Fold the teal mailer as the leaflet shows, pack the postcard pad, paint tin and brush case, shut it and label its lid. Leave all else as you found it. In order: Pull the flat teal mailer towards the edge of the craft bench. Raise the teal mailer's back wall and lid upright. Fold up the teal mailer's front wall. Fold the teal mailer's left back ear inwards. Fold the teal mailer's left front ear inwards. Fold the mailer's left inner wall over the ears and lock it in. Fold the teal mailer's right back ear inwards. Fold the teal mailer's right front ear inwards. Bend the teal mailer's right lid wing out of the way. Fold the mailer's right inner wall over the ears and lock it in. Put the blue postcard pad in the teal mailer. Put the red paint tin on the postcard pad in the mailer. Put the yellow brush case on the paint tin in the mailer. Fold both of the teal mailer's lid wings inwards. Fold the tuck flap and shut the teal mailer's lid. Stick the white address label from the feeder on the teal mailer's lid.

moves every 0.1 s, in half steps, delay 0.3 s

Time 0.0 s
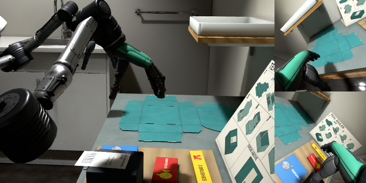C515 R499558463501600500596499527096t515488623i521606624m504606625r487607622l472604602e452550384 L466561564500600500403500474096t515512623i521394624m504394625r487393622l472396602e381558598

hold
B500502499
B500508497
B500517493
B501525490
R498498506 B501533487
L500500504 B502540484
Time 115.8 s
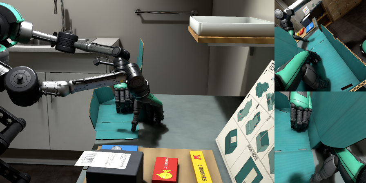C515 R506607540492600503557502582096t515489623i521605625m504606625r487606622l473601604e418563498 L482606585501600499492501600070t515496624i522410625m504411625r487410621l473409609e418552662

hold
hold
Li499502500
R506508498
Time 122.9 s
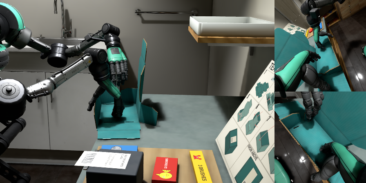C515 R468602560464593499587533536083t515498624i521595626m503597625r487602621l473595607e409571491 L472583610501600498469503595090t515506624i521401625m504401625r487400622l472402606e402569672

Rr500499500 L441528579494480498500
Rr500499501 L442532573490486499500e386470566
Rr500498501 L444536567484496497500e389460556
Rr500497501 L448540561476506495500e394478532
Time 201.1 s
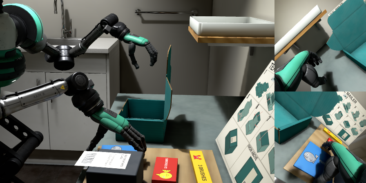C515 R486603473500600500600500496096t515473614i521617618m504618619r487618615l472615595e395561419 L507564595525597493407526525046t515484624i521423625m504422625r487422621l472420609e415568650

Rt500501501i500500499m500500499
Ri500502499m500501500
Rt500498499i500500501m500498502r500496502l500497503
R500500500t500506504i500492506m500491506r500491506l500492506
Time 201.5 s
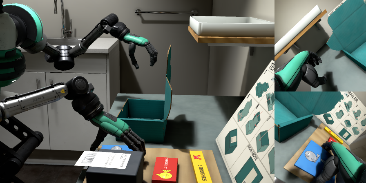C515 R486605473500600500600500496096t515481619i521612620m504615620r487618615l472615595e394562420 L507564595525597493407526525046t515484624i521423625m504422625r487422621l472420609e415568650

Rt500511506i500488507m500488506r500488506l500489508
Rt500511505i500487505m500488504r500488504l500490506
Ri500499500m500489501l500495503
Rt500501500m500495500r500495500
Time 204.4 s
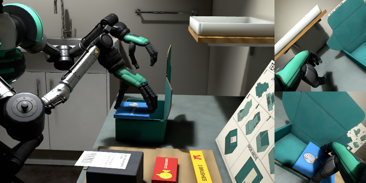C515 R499583517500600500599500486096t515487623i521604625m504603626r488603621l472598605e432570452 L507564595525597494407526525046t515484624i521423625m504422625r487422621l472420609e415568650

R519504555
R512502533
R505500512
R500500500
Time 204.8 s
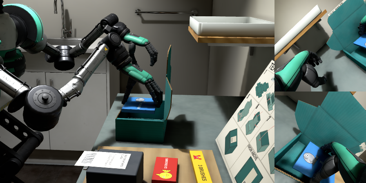C515 R505584534501600500599499486096t515487623i521604625m504603626r488603621l472598605e440569468 L507564595525597493407526525046t515484624i521423625m504422625r487422621l472420609e416568650

hold
hold
hold
R504506502t499529504r500495501
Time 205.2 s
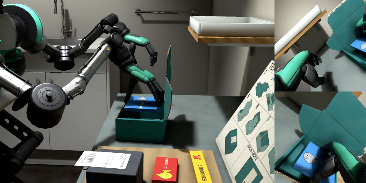C515 R506585535501600500599499486096t515487623i521604625m504603626r488603621l472598605e440569470 L507564595525597493407526525046t515484624i521423625m504422625r487422621l472420609e415568650

R508516504
R508526504
R504534502
R498540500
R498544500
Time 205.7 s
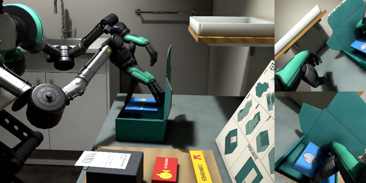C515 R506586536501600500599499486096t515487623i521604625m504603626r487603621l472598605e440569470 L507564595525597493407526525046t515484624i521423625m504422625r487422621l472420609e415568650

R498548500
R496548500e488512493
R498538500
R498528500
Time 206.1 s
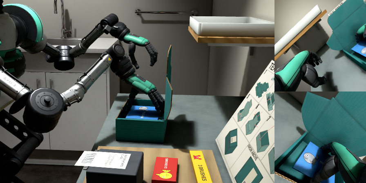C515 R507595536501600500599499486096t515487623i521604625m504603626r487603621l472598605e438572470 L507564595525597493407526525046t515484624i521423625m504422625r487422621l472420609e415568650

R498522500
R500518500
R500510500
hold
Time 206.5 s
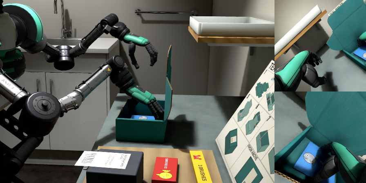C515 R506604536501600500599499486096t515487623i521604625m504603626r487603621l472598605e435575469 L507564595525597493407526525046t515484624i521423625m504422625r487422621l472420609e415568650

hold
R500502500t499521505i500490503m500495501r500496501
Rt500507502i500497501m500498500r500499500
Rt501500500i500501500m500501500r500501500
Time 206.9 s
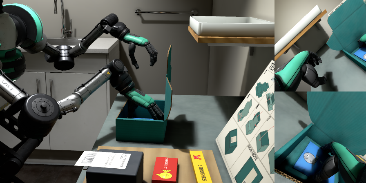C515 R506606536502600501599499486096t515487623i521604625m504603626r487603621l472598605e435576469 L507564595525597493407526525046t515484624i521423625m504422625r487422621l472420609e415568650

Rt501500500i500502499m500502500r500502500l500502499
Rt500499500i500502499m500502500r500502500l500503498
Rt500499500i500503499m500503500r500503500l500504498
Rt500497499i500507497m500506498r500505498l500506496
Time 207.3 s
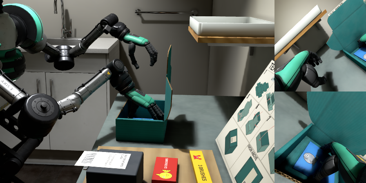C515 R507606536501600501599499486096t515485622i521605625m504604625r487604621l472598605e435576469 L507564595525597493407526525046t515484624i521423625m504422625r487422621l472420609e415568650

Rt500497498i500510495m500508497l500507496
Rt500500499i500505497m500507497r500503499
R500500498i500501499m500507497
Rm500507498l500499500
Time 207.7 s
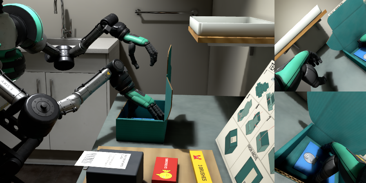C515 R506606536501600500599499486096t515484622i521608623m504606625r487609620l472605601e435576469 L507564595525597493407526525046t515484624i521423625m504422625r487422621l472420609e415568650

Rt501498498m500507498l500499501
Rt501496497i501502499
Rt501495496i501502498m500507498
Rt501494496i501503498
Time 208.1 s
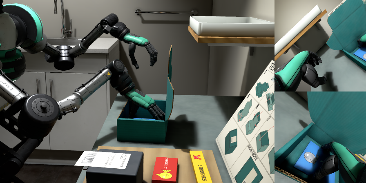C515 R506606536501600500599499486096t515486622i521608623m504609623r487610620l472607600e435576469 L507564595525597493407526525046t515484624i521423625m504422625r487422621l472420609e415568650

Rt502495497i500503497m499508498
Ri500504496m499508497l500501499
Rt501492496i500501498m499503499l500500499
Rt500495500i500500501m499500500
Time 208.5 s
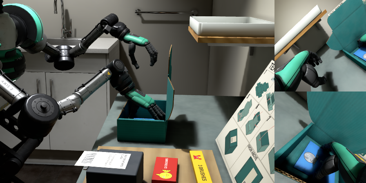C515 R506606536501600501599499486096t515486621i521609623m504610623r487610620l472607600e435576469 L507564595525597493407526525046t515484624i521423625m504422625r487422621l472420609e415568650

Rt500496500i500500501
Ri500498502
Rt500499500m500501500
Rt500506501i500494502m500498500
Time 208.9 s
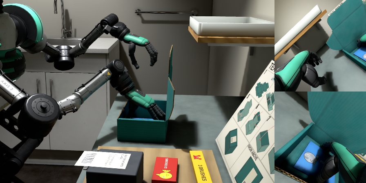C515 R507606536501600501599499486096t515485621i521611622m504609624r487610620l473605602e435576469 L507564595525597493407526525046t515484624i521423625m504422625r487422621l472420609e415568650

Rt500515504i499490503m500495501
Rt500516503i499491502
Rt500504502i500496502m500499501r500493502l499498502
Ri500497501
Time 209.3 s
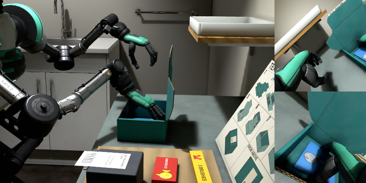C515 R506606536501600500599499486096t515488622i521607624m504608624r487610620l473604602e435576469 L507564595525597493407526525046t515484624i521423625m504422625r487422621l472420609e415568650

R500500500t500501500i500497501
R500498500r500499500l500498501
R498488500t500501500i500499500
R498470500t499500500
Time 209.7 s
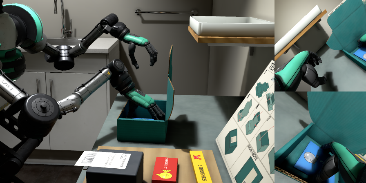C515 R507606536501600501599499486096t515488622i521606624m504606625r487605622l472602603e435576469 L507564595525597493407526525046t515484624i521423625m504422625r487422621l472420609e415568650

R500444502i500501500r500499500
R498424500i500504499m500503499r500505499l500503499
R493418486t500497499i500509496l500506496
R484422467i500505497e511474475
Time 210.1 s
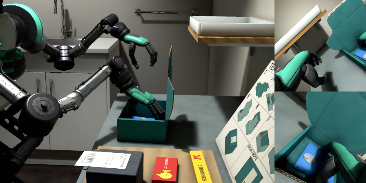C515 R506602536501600500599499486096t515487622i521602626m504606625r487605621l472601604e435575469 L507564595525597493407525525046t515484624i521423625m504422625r487422621l472420609e415568650

R478444437i500503499l499506496
R475464412
R476482398
R480488393i500499500
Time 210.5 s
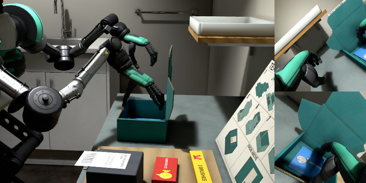C515 R504585531502600501599499486096t515485621i521609622m504609624r487610620l473604602e438570467 L507564595525597493407526525046t515484624i521423625m504422625r487422621l472420609e415568650

R482494391
R484496391e445488419
R488498391e442482423
R496500392e442478431
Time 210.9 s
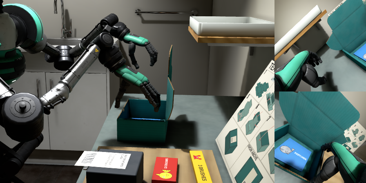C515 R500582509501600501599499486096t515484621i521608623m504609624r487610620l472607600e431570451 L507564595525597493407526525046t515484624i521423625m504422625r487422621l472420609e415568650

R508502392
R520504395
R532508402
R539510408
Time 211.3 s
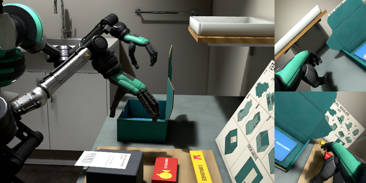C515 R498582483501600501599499486096t515484621i521609623m504609624r487610620l472607600e416566431 L507564595525597493407526525046t515484624i521423625m504422625r487422621l472420609e415568650

R547514421
R554520433498500500500
R559524443
R559524453
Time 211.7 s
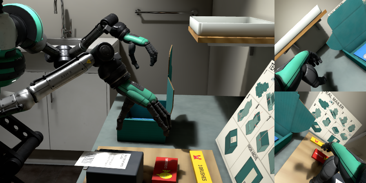C515 R506584464500600501599500486096t515484621i521609623m504609624r487610620l472608600e411563426 L507564595525597493407526525046t515484624i521423625m504422625r487422621l472420609e415568650

R538516472l500501499
R515504491
hold
Rl499503498
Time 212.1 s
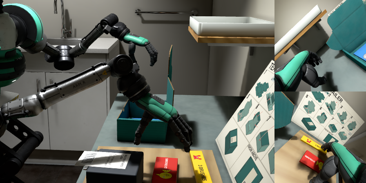C515 R517589454500600500599500486096t515484621i521609623m504609624r487610620l472608600e415563429 L507564595525597493407526525046t515484624i521423625m504422625r487422621l472420609e415568650

R500500502l499503498
Rl499503498
hold
R500500502
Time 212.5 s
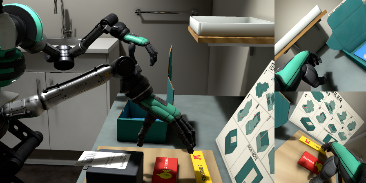C515 R518589454500600500599500486096t515484621i521609623m504609624r487610620l472607601e416563429 L507564595525597493407526525046t515484624i521423625m504422625r487422621l472420609e415568650

hold
R500500500
hold
hold
R500514500t500505502i500494502m500495501r501493501l500493504
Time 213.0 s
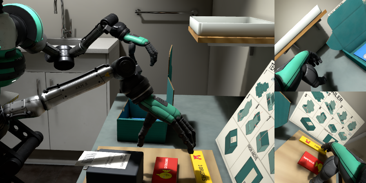C515 R518589454500600500599500486096t515484621i521609623m504609624r487610620l472608600e416563429 L507564595525597493407526525046t515484624i521423625m504422625r487422621l472420609e415568650

R502528500t500510504i500489503m500489502r501488501l500489506
R502536500t500510503i500489502m500489501r500489501l500490506
R502534500t500509501i500493501m500490500l500496502
R500532500t500506500i500494500m500495500r500494500l500498501
R500530502t500505500i500495500m500495500r500495500
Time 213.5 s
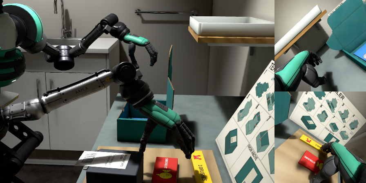C515 R518593454500600500599500486096t515490624i521601625m504602625r488601621l472597606e415564430 L507564595525597493407526525046t515484624i521423625m504422625r487422621l472420609e415568650

R500526502i500498500m500499500
R498522500t500511501i500495501m500496500
R498520500t500503500i500498500m500499500
R500518500t500509500i500494500m500497500
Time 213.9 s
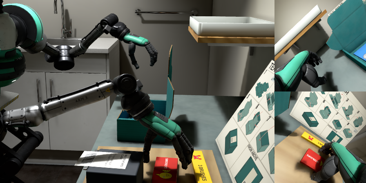C515 R518600454500600500599500486079t515499624i521593625m504594625r488594621l472594607e414566430 L507564595525597493407526525046t515484624i521423625m504422625r487422621l472420609e415568650

R500510500t500496499i500502499m500501500
Ri500503500
Rm500501500
R500500500t500498500
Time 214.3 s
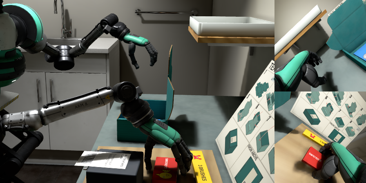C515 R518604454500600500599500486068t515507625i521589625m504591625r487593621l473594608e413568431 L507564595525597493407526525046t515484624i521423625m504422625r487422621l472420609e415568650

Rt500504500i500496500m500497500r500497500l500498501
Rt500510500i500491500m500491500r500491500l500492502
Rt500513500i500488500m500488500r500488500l500489501
Rt500512500i500488500m500488500r500488500l500489501
Rt500502500i500499500m500499500r500494500l500496500
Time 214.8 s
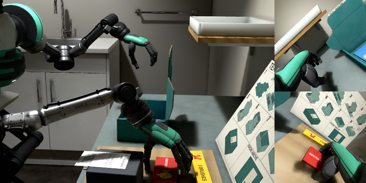C515 R518604454500600500599500486074t515502624i521592625m504592625r487593621l473593608e413568431 L507564595525597493407526525046t515484624i521423625m504422625r487422621l472420609e415568650

Rt501510500i500497500m500500499r500499500l500499500
Rt501521497i500492499m500498499r500498500
Rt501527495i500488498m500495499
Rt501524495
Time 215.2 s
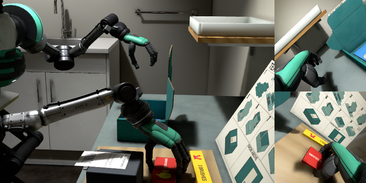C515 R518604454500600500599500486055t515511624i521581626m504581625r487581622l473581609e413568431 L507564595525597493407526525046t515484624i521423625m504422625r487422621l472420609e415568650

Rt500525495i500484498m500491499r500496499l500497500
Ri500483498
hold
Rr501496500
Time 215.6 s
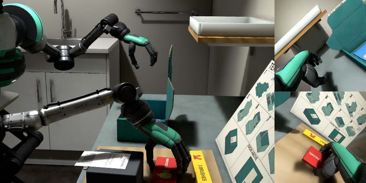C515 R518604454500600500599500486052t516515624i521583625m504583625r487582622l473581609e413568431 L507564595525597493407526525046t515484624i521423625m504422625r487422621l472420609e415568650

hold
hold
R498498500
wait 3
R502476506
R505454518
R505442544e527486510
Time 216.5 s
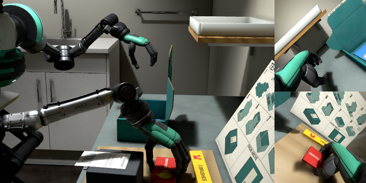C515 R518604454500600500599500486052t516514624i521582625m504582625r488581622l473578609e413568431 L507564595525597493407526525046t515484624i521423625m504422625r487422621l472420609e415568650

R500442570t499526495m501492499
R480442575
R456446570
R442454567
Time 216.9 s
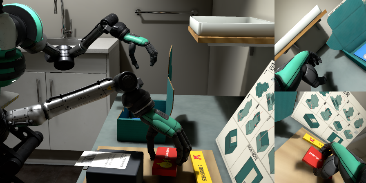C515 R519595460500600500599500486052t516514624i521582625m504582625r488581622l473578609e418566433 L507564595525597493407526525046t515484624i521423625m504422625r487422621l472420609e415568650

R440466571
R445480581
R455488590
R468494596500500502500
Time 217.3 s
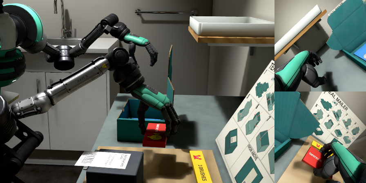C515 R510585475501600500599499486052t515514624i521581625m504582625r488582622l473578609e419566434 L507564595525597493407525525046t515484624i521423625m504422625r487422621l472420609e415568650

R482496599
R498498600e551506559
R508498599e552500565
R514500599
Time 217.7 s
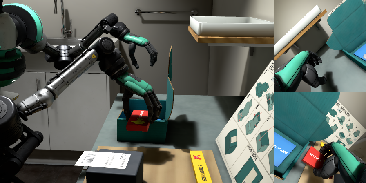C515 R501583495501600500599499486052t515514624i521581625m504582625r488582622l473578609e425570442 L507564595525597493407525525046t515484624i521423625m504422625r487422621l472420609e415568650

R514500599
R513504591
R513506581
R514508573
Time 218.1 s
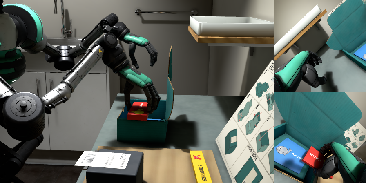C515 R503582513500600500599499486052t515514624i521581625m504582625r488582622l473578609e433570453 L507564595525597493407525525046t515484624i521423625m504422625r487422621l472420609e416568650

R515510561
R510508537t501526495i499485499
hold
hold
